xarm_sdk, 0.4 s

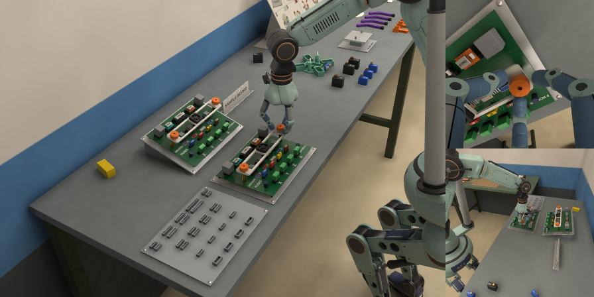R 285 389 68, -1 1 -100, -72 -69 0, 32, tips 0 -24 147, 21 12 146, -21 12 147. Base. Camera -500 1229 820, 64 -50 -59, -65 -76 -6
arm.set_servo_cartesian([284.8, 388.7, 67.8, 180.0, 0.5, -46.3])
arm.set_gripper_position(192)
arm.move_thumb(0.0, -24.3, 146.7)
arm.move_index(20.8, 12.4, 146.3)
arm.move_middle(-20.5, 11.8, 146.7)
base.move(0.0, 0.0, 0.0)

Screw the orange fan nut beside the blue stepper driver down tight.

arm.set_servo_cartesian([284.9, 388.8, 67.7, 180.0, 0.5, -46.8])
arm.set_gripper_position(128)
arm.move_thumb(0.0, -19.3, 146.7)
arm.move_index(16.8, 10.4, 146.3)
arm.move_middle(-15.1, 8.5, 146.8)
base.move(0.0, 0.1, 0.0)
